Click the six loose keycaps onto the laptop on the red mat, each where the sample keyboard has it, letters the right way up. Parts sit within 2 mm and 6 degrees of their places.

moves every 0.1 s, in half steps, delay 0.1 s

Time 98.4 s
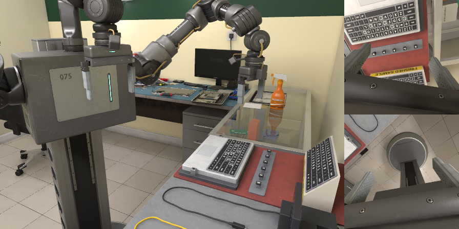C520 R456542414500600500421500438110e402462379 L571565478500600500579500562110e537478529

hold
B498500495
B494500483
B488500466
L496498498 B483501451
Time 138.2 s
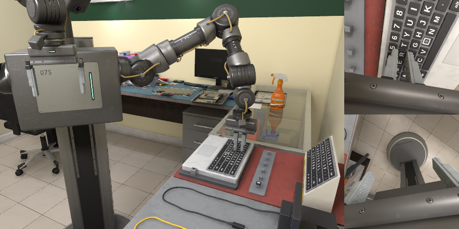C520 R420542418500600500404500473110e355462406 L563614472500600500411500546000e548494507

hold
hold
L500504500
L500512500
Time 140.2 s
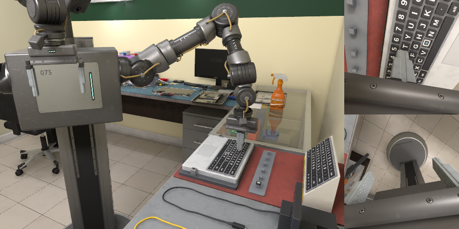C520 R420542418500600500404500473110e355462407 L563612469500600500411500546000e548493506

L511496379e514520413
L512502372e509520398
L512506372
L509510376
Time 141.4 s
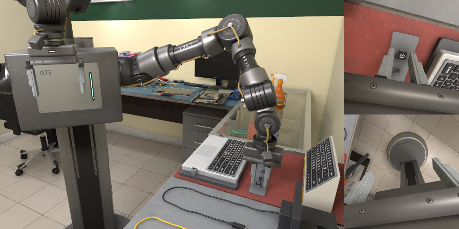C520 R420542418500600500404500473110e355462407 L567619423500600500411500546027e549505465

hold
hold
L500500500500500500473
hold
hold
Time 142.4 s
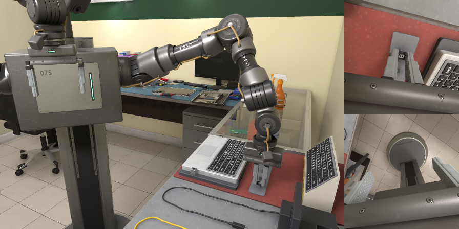C520 R420542418500600500404500473110e355462407 L567619423500600500411500546014e549504466

L477454562
L465460594
L458474616
L455486624
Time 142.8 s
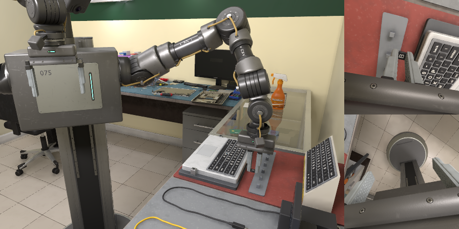C520 R420542418500600500404500473110e355462407 L562611437500600499411501546014e550497484

L455498624
L456508621e491486593
L462516602e491490569
L474522575
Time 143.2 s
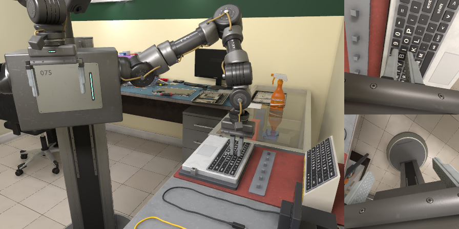C520 R420542418500600500404500473110e355462406 L553611461500600499411500546014e548494504

L485524543
L493518519
hold
L500502500
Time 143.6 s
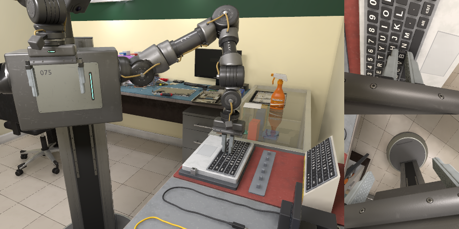C520 R420542418500600500404500473110e355462406 L551615469500600500411500546014e549496507

hold
hold
hold
L500500500500500500510
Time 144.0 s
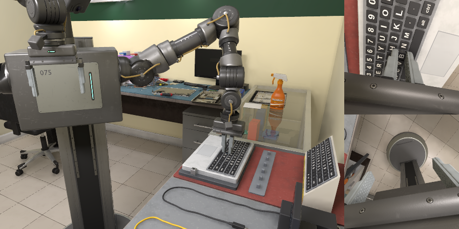C520 R420542418500600500404500473110e355462407 L551615469500600500411500546014e549496507

L500500500500500500506
hold
hold
hold
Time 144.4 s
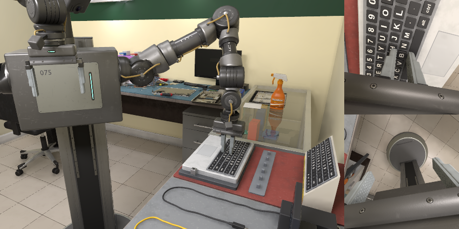C520 R420542418500600500404500473110e355462407 L551615469500600500411500546020e549496507

hold
L500498500
L500496500
L500492500
hold
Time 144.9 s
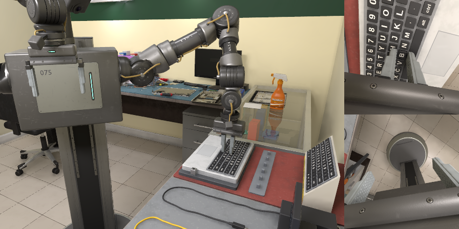C520 R420542418500600500404500473110e355462407 L551615469500600500411500546020e549495507

hold
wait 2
L500500500500500500480
hold
hold
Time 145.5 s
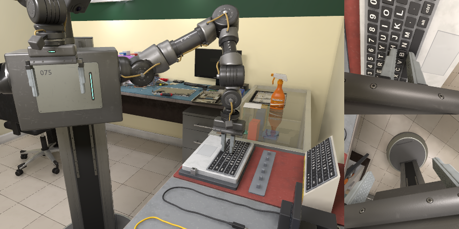C520 R420542418500600500404500473110e355462407 L551614469500600500411500546019e549495507

hold
hold
hold
L500504500
L498512501
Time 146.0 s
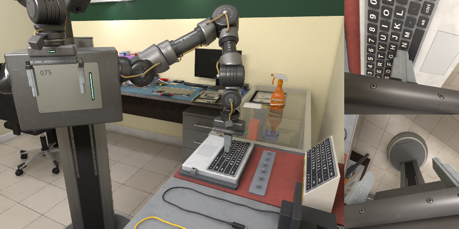C520 R420542418500600500404500473110e355462407 L551614469500600500411500546000e549495507

L498520501
L500524500
L500530500
hold
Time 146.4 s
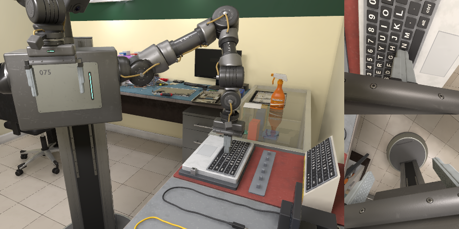C520 R419542418500600500404500473110e356462406 L551615469501600500411501546000e550497507

L501516502
L501494502
L501482502
L500480500
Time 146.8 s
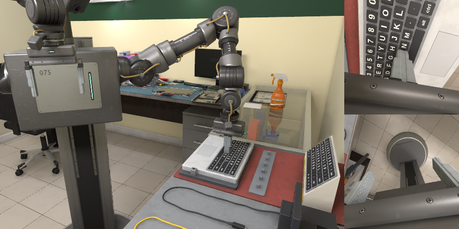C520 R420543418500600500404500473110e355462407 L551615469500600500411500546000e548495507

hold
hold
L500500500
L502498499500500500540
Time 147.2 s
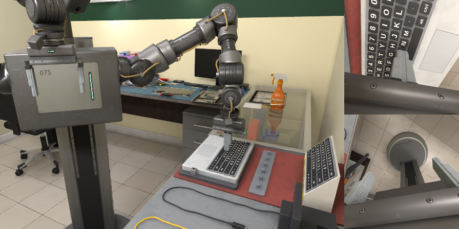C520 R419542418500600500404500473110e355462407 L550613469500600500411500546000e548494507

L500472500500500500540
L498440501500500500540
L498412501500500500540
L497402499500500500540
